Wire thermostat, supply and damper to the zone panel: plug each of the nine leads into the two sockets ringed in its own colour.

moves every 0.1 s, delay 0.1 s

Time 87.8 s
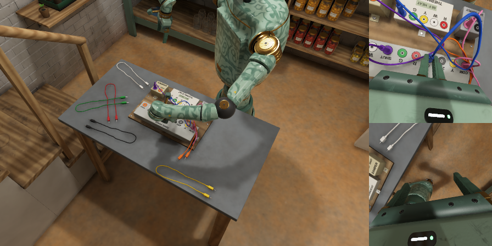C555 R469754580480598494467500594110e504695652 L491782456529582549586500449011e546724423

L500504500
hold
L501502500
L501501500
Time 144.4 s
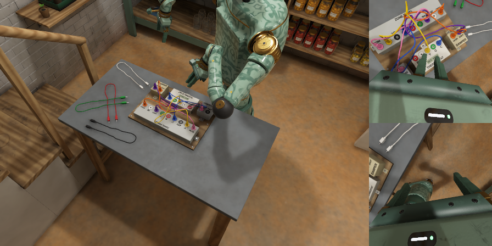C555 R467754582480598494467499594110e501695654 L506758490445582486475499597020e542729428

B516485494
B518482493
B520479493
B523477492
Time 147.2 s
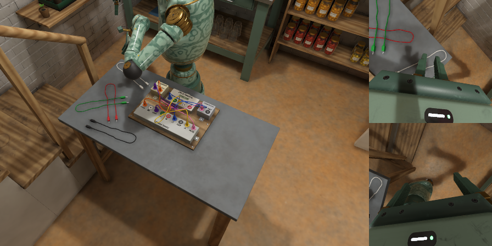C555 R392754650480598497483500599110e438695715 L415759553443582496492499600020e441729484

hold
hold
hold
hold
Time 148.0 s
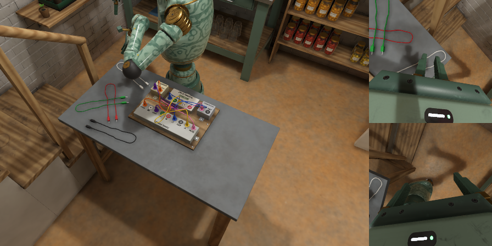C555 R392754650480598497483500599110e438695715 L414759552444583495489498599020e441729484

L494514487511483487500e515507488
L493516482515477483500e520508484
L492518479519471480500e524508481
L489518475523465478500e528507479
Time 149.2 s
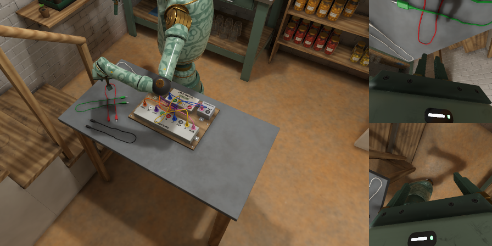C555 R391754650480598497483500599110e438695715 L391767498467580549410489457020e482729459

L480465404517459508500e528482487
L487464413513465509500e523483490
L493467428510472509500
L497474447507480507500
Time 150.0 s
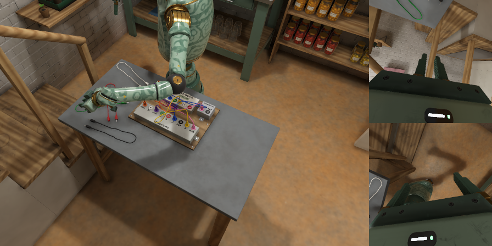C555 R392754650480598497483500599110e438695715 L384746447424557531463500407020e494720453

L500500501
L500501501500500500504
L500512501
L501526501
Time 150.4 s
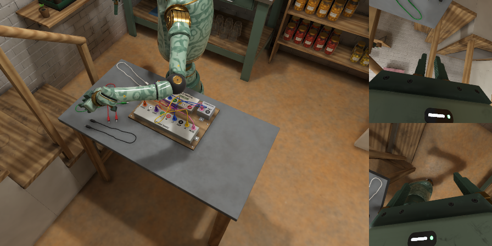C555 R391754650480598497483500599110e438695715 L384746447424557530463500407024e494720454

L500545501
L500560500
L500568500
L500567500
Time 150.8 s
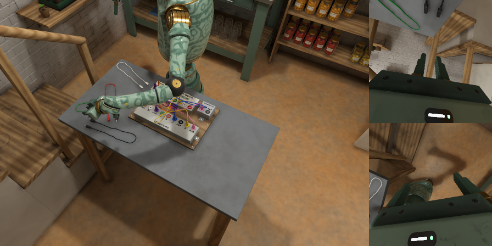C555 R391754650480598497483500599110e438695715 L384768447424557531463500407024e491733460

L500555501
L501539501499500500500
L501520500
hold
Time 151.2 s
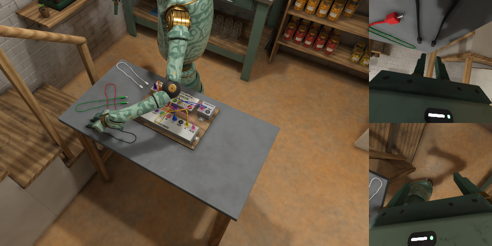C555 R391754650480598497483500599110e438695715 L384789447424557531463500407024e487742466

hold
hold
hold
hold
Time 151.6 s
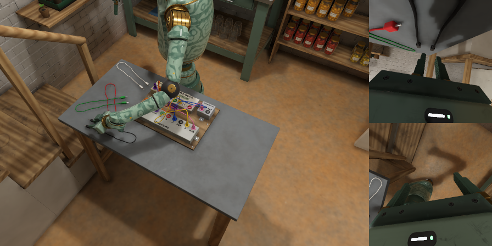C555 R391754650480598497483500599110e438695715 L384789447424557530463500407024e487742466

hold
L500498499
hold
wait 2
L492501503
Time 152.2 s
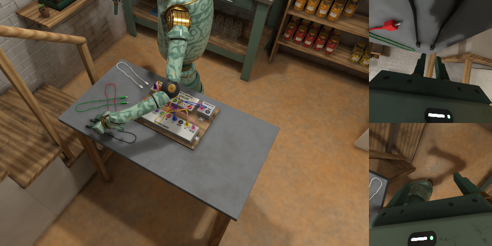C555 R391754650480598497483500599110e437695715 L384789447424557530463500407024e487742466

L484504505
L482510506
L485516505
L490518504500500500500
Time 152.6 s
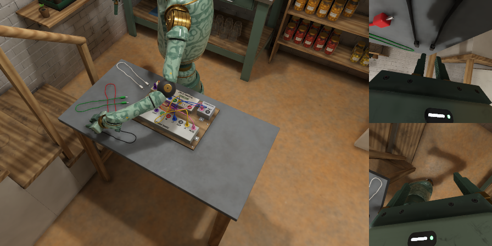C555 R391754650480598497483499599110e437695715 L378792449424557531463500407024e478743469

L494515502
L498510501
L500506500500500500476
hold
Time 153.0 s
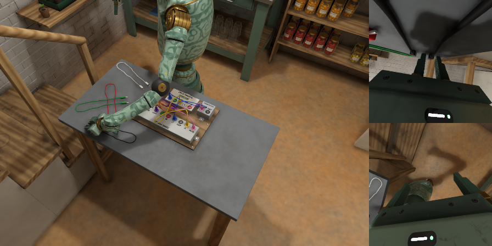C555 R391754650480598497483499599110e437695715 L375798450424557531462500407024e474745471

hold
hold
hold
hold
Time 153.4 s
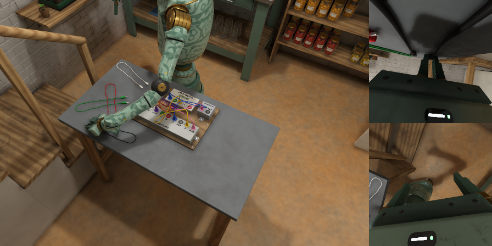C555 R392754650480598497483500599110e438695715 L375798450424557531462500407011e474745472

Le497503505
Le495509511
Le492512516
L500502500e490513518
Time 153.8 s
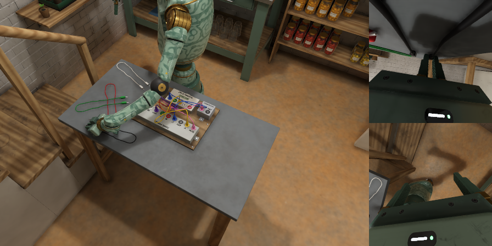C555 R392754650480598497483500599110e438695715 L376798450424557531462500407011e472747475

L499502500e487511519
Le485510520
Le484508520
Le483505519
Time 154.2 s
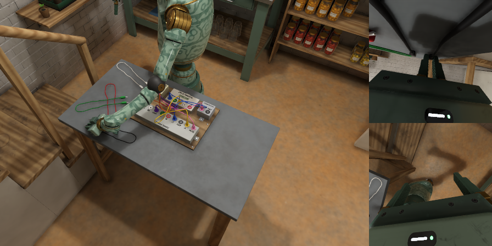C555 R392754650480598497483500599110e437695715 L375798449424557531462500407011e466751483

Le481502518
Le480499517
Le479497516
Le478495514
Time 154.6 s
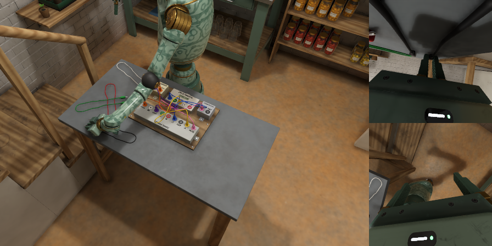C555 R392754650479598497483500599110e438695715 L375798449424557531462500407011e458751490

Le478492513
L500501499e479490510
Le479488508
Le480486507
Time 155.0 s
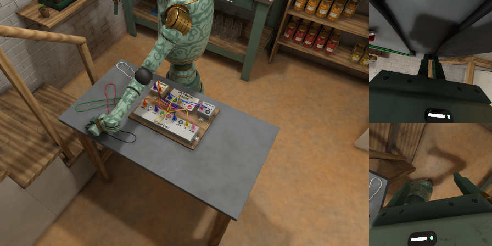C555 R392754650480598497483500599110e437695715 L375798450424557531462500407011e449747494

L501501499e482484504
Le483483502
Le484482500
Le486482498
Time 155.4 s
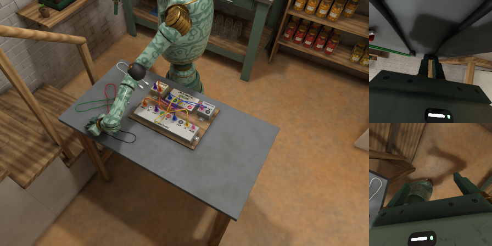C555 R392754650479598497483500599110e438695715 L375798450424557531463500407011e441740495

Le488482496
L501500498e489481495
L501490499e486480501
L502475499
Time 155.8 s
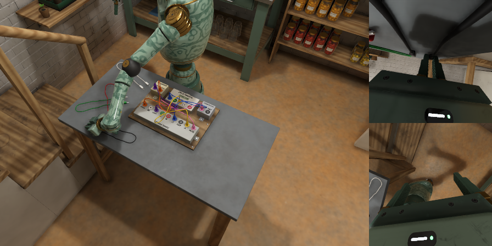C555 R391754650480598497483499599110e437695715 L376797449424557531463500407011e436732494

L504457501500507499500
L509446502499515499500
L517449501499524498500
L525460501499531497500
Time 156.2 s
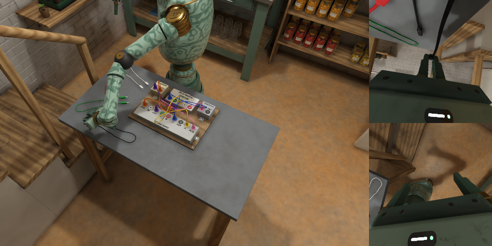C555 R391754650480598497483500599110e437695715 L379778451432559544446499416011e431719492

L533469501497535496500
L538476502496536496500
L544480503495536496500
L550483503494535497500
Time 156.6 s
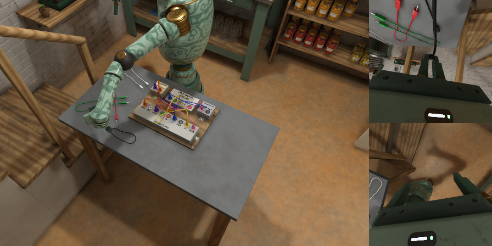C555 R391754650480598497483500599110e438695715 L392768451460564566415500448011e434712482

L555486504492535497500e493478503
L559489505491535497500e486480515
L564490506489535498500e480490528
L568492506488534499500e479506538
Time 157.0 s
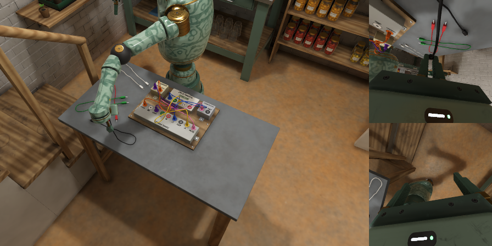C555 R391754650480598497483499599110e437695715 L418763454500574567400499501011e430703486

L570492506488533501500e484523542
L572493506487532502500e491537541
L570495506487529504500e500546536
L569496506487527506500e508551528
